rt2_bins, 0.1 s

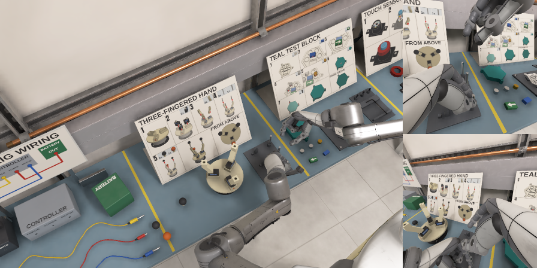R 557 -181 195, 1 65 -76, 100 -1 0, 17, tips 15 27 134, 16 74 135, 7 47 80, -11 44 71. L 524 -170 54, -9 -60 -79, -99 14 1, 0, tips 17 -42 134, 17 -60 135, 7 -47 75, -11 -43 67. Camera 131 446 1407, 44 -27 -85, -59 -81 -5

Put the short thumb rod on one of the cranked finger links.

0 128 128 128 128 128 128 212 128 128 128 128 128 128 128 128 128 128 128 128 128 129 137 127 128 129 255 128 128 128 128 128 128 128 128 127 128 128 127
